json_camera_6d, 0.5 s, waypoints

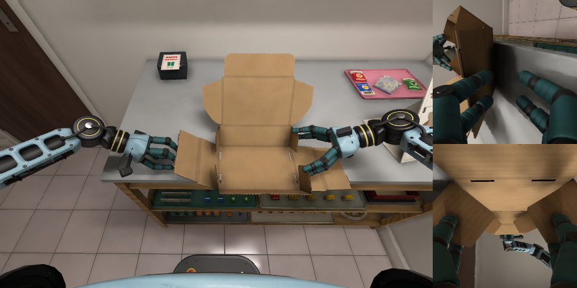R 252 21 554, -87 28 42, -1 82 -58, 112, tips 19 -66 131, 19 66 131, -19 66 131, -19 -66 131. L -129 42 563, 83 33 45, -56 47 68, 30, tips 18 23 131, 19 -23 131, -19 -23 131, -19 23 131. Base. Head 1 55. Camera 1342, 0 -58 -82
{"right": {"position": [0.252, 0.021, 0.554], "rotation": [0.501, 0.504, 0.703, -0.013, 0.817, -0.576], "gripper": 0.112, "thumb": [0.019, -0.066, 0.131], "index": [0.019, 0.066, 0.131], "middle": [-0.019, 0.066, 0.131], "ring": [-0.019, -0.066, 0.131]}, "left": {"position": [-0.129, 0.042, 0.563], "rotation": [-0.009, 0.817, -0.576, -0.557, 0.474, 0.682], "gripper": 0.030, "thumb": [0.018, 0.023, 0.131], "index": [0.019, -0.023, 0.131], "middle": [-0.019, -0.023, 0.131], "ring": [-0.019, 0.023, 0.131]}, "base": [0.000, 0.000, 0.000], "head": [0.010, 0.954]}

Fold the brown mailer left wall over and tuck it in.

{"right": {"position": [0.253, 0.026, 0.561], "rotation": [0.502, 0.504, 0.703, -0.014, 0.817, -0.576], "gripper": 0.112, "thumb": [0.019, -0.066, 0.131], "index": [0.019, 0.066, 0.131], "middle": [-0.019, 0.066, 0.131], "ring": [-0.019, -0.066, 0.131]}, "left": {"position": [-0.129, 0.042, 0.563], "rotation": [-0.008, 0.817, -0.577, -0.561, 0.474, 0.679], "gripper": 0.030, "thumb": [0.018, 0.023, 0.131], "index": [0.019, -0.023, 0.131], "middle": [-0.019, -0.023, 0.131], "ring": [-0.019, 0.023, 0.131]}, "base": [0.000, 0.000, -0.001], "head": [0.009, 0.954]}
